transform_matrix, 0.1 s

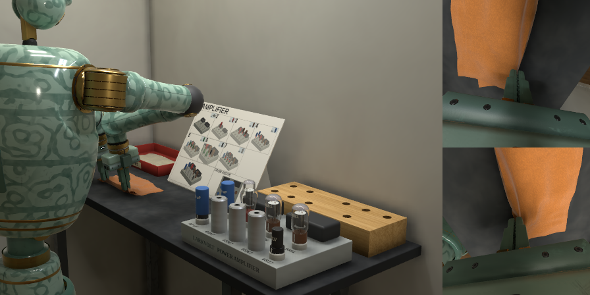R 408 -48 26, 14 -6 -99, 90 -42 15, 2. L 468 79 27, 12 -7 -99, -90 42 -14, 2. Base. Camera -1175 -1176 624, 87 43 -24, 44 -90 0
right matrix: 0.421 0.897 0.135 0.408 0.907 -0.416 -0.063 -0.048 0.000 0.149 -0.989 0.026; gripper: 0.002
left matrix: -0.422 -0.898 0.125 0.468 -0.907 0.416 -0.068 0.079 0.010 -0.142 -0.990 0.027; gripper: 0.002
base: 0.000 0.000 0.000

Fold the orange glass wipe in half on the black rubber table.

right matrix: 0.421 0.897 0.135 0.408 0.907 -0.416 -0.064 -0.049 -0.001 0.149 -0.989 0.026; gripper: 0.017
left matrix: -0.422 -0.898 0.124 0.468 -0.907 0.416 -0.069 0.080 0.010 -0.142 -0.990 0.027; gripper: 0.017
